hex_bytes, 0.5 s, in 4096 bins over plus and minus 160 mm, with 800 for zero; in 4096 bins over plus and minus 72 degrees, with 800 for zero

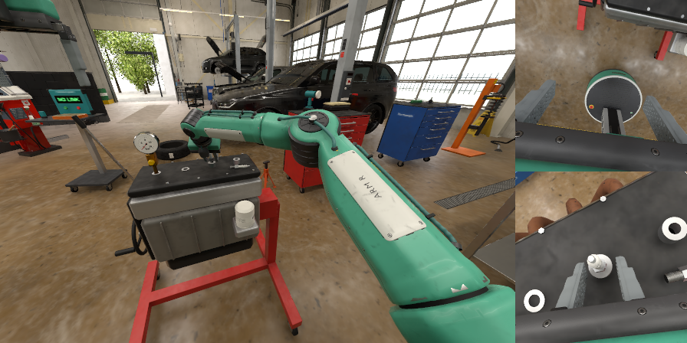R -197 294 671, -1 82 57, 100 0 1, 37. L -400 -1 364, 0 100 0, 95 0 32, 110. Camera 336, 0 47 88, 100 0 0

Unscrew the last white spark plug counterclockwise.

8107D184E686801A1CFFF8007F18048008007FF000
